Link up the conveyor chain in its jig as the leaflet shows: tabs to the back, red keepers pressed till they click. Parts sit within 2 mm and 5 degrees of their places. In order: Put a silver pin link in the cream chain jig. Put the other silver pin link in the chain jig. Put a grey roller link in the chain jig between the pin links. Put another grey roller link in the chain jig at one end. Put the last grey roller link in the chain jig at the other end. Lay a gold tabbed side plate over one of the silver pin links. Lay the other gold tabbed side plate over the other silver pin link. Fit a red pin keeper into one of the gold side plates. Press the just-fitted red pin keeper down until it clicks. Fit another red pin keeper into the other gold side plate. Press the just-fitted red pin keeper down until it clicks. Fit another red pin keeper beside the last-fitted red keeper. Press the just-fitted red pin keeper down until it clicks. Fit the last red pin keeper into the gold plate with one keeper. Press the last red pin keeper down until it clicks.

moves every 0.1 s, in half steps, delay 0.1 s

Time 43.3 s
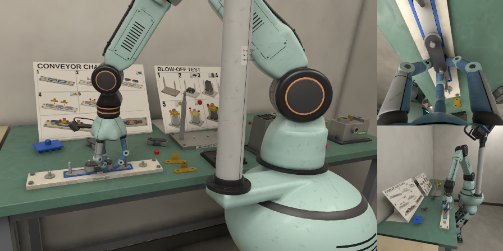C518 R449591426498600506535495593021t500481646i518510646m486508646e502458421

Rt501524486
Rt501524486
Rt501524486m521486486
Rt501524486
Rt501524486
R500502500t501519490i478486486m516489490
Rt500507497i492495496m506496497
Rt500499500i501500500m499500500
Rt500497500i503501500m498501500
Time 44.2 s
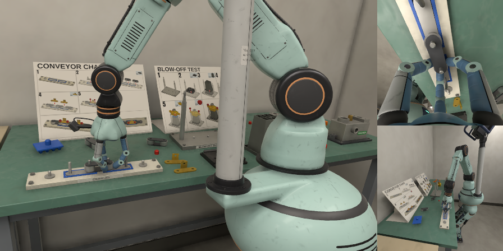C518 R449591426498600506535495593023t500480646i519510646m485509646e502458421

Rt500496500i503501500m497501500
Rm498501500
Ri501501500
Ri499500500
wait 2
R500484500t500496500i502501500m495503500
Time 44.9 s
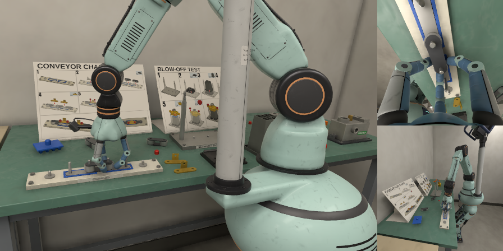C518 R449591426498600506535495593029t500477646i521511646m482510646e502458421

R500464503500498500500t500495500i502502500
R494444511500482497500t500497500m496503500
R489432522500462497500
R481446531500444497500
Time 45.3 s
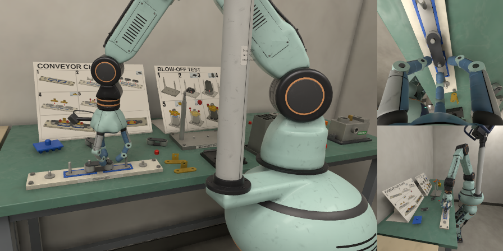C518 R448582428498600506526495596037t500473646i523513646m477513646e508453421

R476464542499432494500
R470478550499428494500m499500500
R466484555501426496500
R462490564500424497500
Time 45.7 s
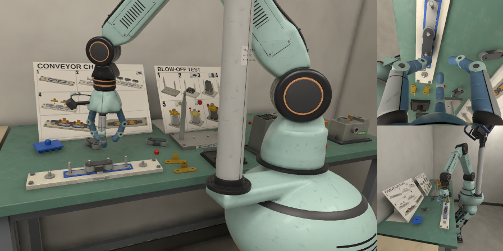C518 R444574436499600504483495598038t500473646i523513646m477513646e509453424

R461496565500426497500
R458500566500424497500
R460506563500426497500
R464514558500424497500
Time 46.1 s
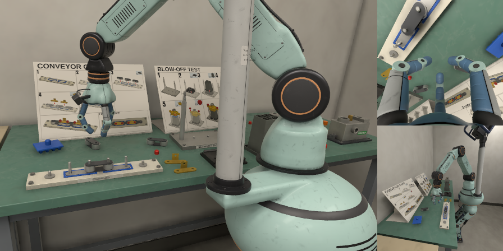C518 R434573451500600503427498568038t500473646i523513646m476513646e502461431

R466518555498426499500
R464524558498426499500
R463528562500426500500
R463530562500428500500
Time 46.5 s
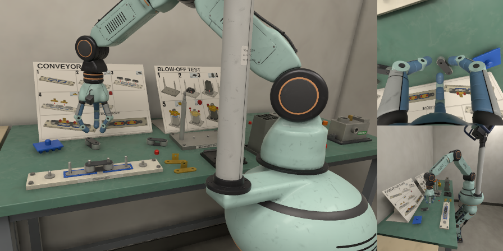C518 R427578464500600501402500519038t500473646i523513646m476513646e496472438

R466530562500434500500
R473524545499452502500
R483516530499468502500
R491506516502484501500
